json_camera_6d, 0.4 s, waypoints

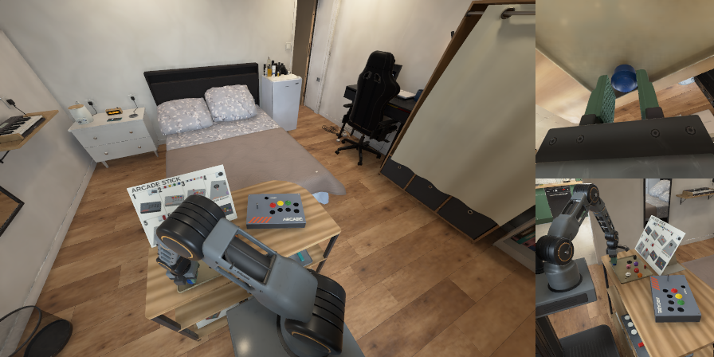R -313 396 717, 1 74 67, 100 -3 1, 30. Base. Camera 817, 0 -74 -67
{"arm": {"position": [-0.313, 0.396, 0.717], "rotation": [-0.025, -0.671, 0.741, 1.000, -0.026, 0.011], "gripper": 0.030}, "base": [0.000, 0.000, 0.000]}

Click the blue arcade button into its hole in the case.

{"arm": {"position": [-0.312, 0.401, 0.721], "rotation": [-0.026, -0.671, 0.741, 1.000, -0.025, 0.012], "gripper": 0.000}, "base": [0.000, 0.000, 0.000]}
